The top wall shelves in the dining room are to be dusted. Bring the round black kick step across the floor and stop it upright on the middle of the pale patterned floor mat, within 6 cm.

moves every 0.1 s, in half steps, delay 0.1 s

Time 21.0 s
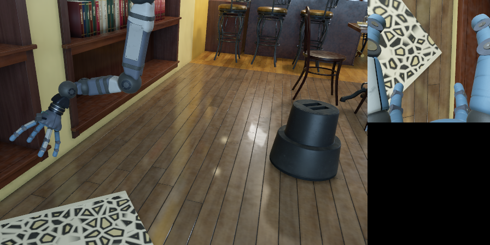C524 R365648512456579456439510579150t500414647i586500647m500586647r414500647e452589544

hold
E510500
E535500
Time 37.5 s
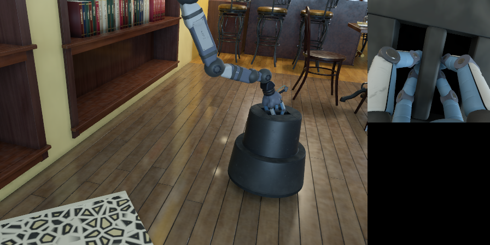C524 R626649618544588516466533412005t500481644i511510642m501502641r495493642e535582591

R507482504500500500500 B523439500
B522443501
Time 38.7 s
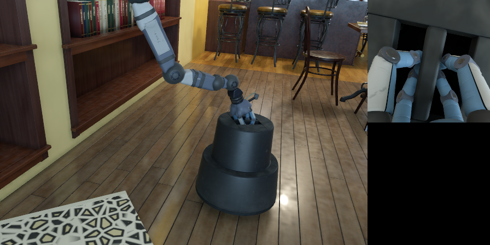C524 R586650587544589516466533412005t500481644i511510642m501501641r495492642e495582561

hold
hold
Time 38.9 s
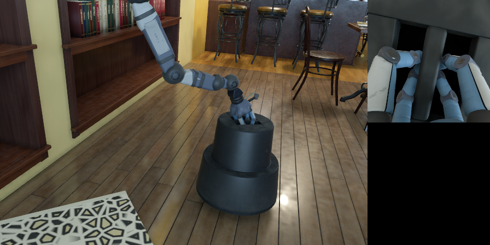C524 R586649588544588516466533412005t500481644i511510642m501501641r495493642e496582561

hold
hold
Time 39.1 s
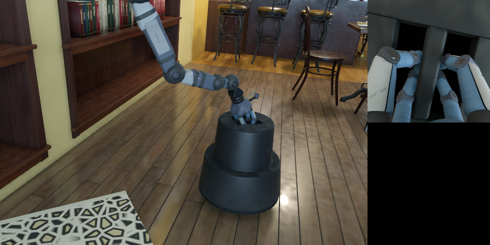C524 R587649588544588517466533412005t500481644i511510642m500502641r495493642e496582561

hold
R496484491
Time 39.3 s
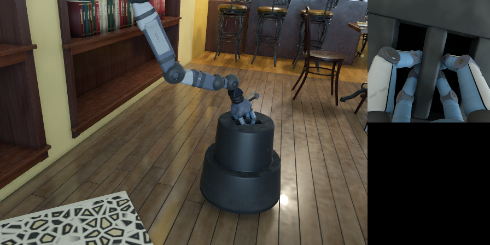C524 R587649588544588517466534412005t500481644i511510642m501502641r495493642e496582561

R489484482499504502500
R484482472499506502500
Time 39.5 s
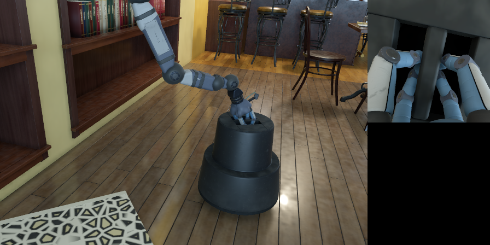C524 R585649586544588516465533412005t500481644i511510642m501501641r495493642e494583560

R480482466500508500500
R476482454500510500500
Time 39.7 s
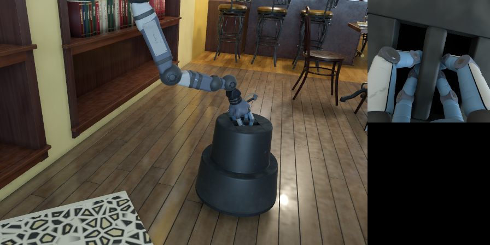C524 R582649583544588515463533413005t500481644i511510642m501501641r495492642e491584558

R467482444499512502500
R458480432499516502500
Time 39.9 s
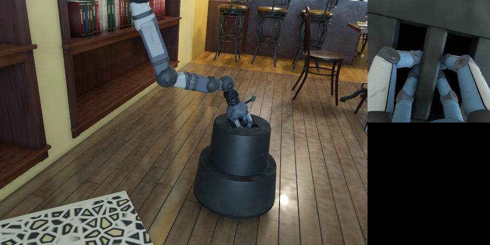C524 R578649577544589513459533415005t500481644i511510642m500502641r495492642e486586556

R453480425499520502500
R444482413499522502500
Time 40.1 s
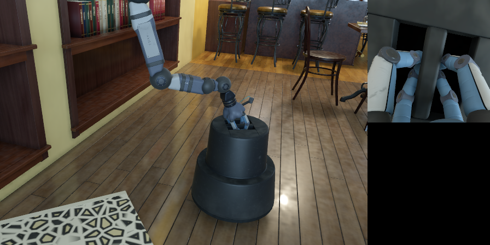C524 R573649569545589510453533418005t500481644i511510642m501502641r495493642e479588554

R439482405497526501500
R437482402497528501500
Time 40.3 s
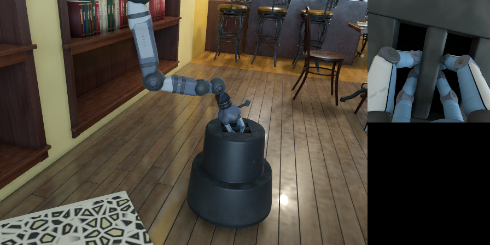C524 R566649558545589506446533423005t500481644i511510642m500502641r495492642e471589553

R437482404499530502500
R440482403499532502500
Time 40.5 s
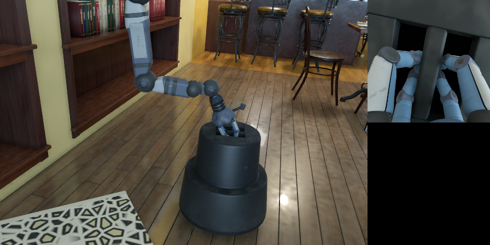C524 R559649548545589501438532429005t500481644i511510642m501501641r495492642e464590552

R441480402499536502500
R441482402499538502500
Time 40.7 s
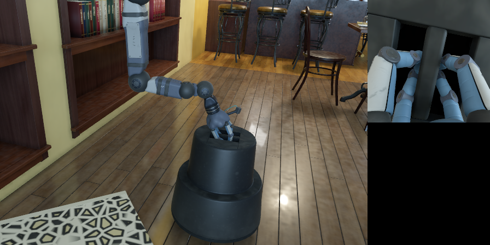C524 R552649538544590495429532438005t500481644i511510642m501501641r495492642e459590553

R439482401497538501500
R438482402497540501500
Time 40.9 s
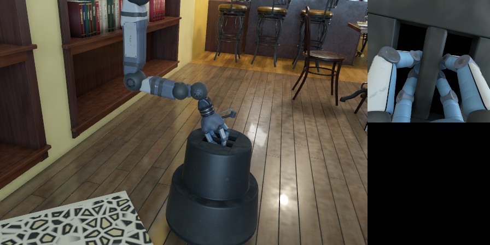C524 R545649527543590489421532448005t500481644i511510642m500501641r495492642e455590555

R437482402497542501500
R432484401499542502500
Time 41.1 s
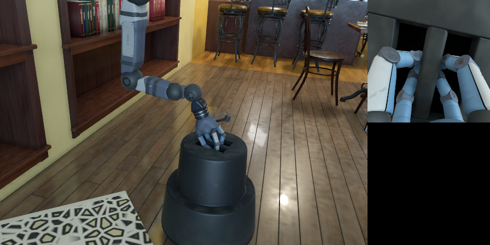C524 R538649517541590483414532460005t500481644i511510642m500502641r495492642e452589557

R429482402499542502500
R426482404499544502500
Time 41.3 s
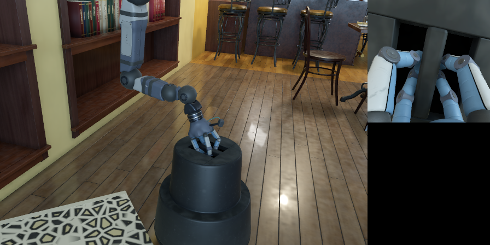C524 R530649507538590477409532474005t500481644i511510642m500501641r495492642e452589559

R423484410499544502500
R420484415499544502500
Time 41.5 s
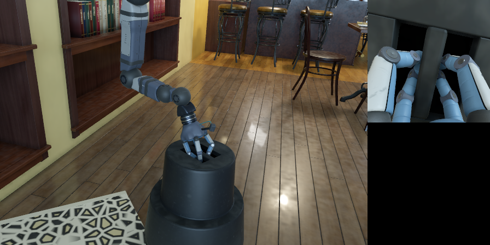C524 R522649498533590471406532489005t500481644i511510642m500501641r495492642e452589561

R415482419497542501500
R411482426497542501500
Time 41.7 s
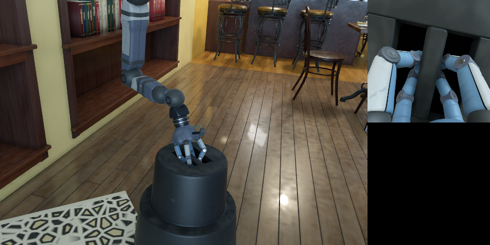C524 R513649489529590466405532504005t500481644i511510642m500501641r495492642e453589562

R406482430499542502500
R402482437499542502500
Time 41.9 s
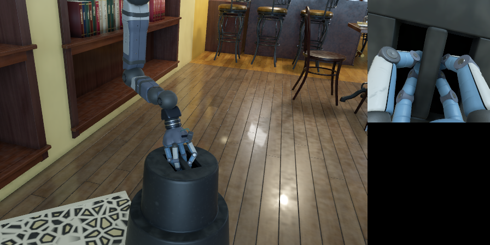C524 R503649482523590462407532518005t500481644i511510642m500502641r495492642e454589563

R397482439499542502500
R393484446499542502500
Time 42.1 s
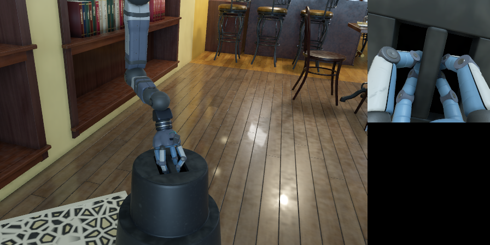C524 R492649476517589459411532532005t500481644i511510642m500501641r495492642e456589564

R388484450501542503500
R388482454501540503500
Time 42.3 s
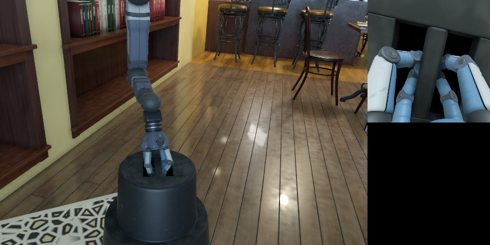C524 R480649471511590457417532545005t500481644i511510642m500501641r495492642e458589563

R387482456499540502500
R386484458498538503500
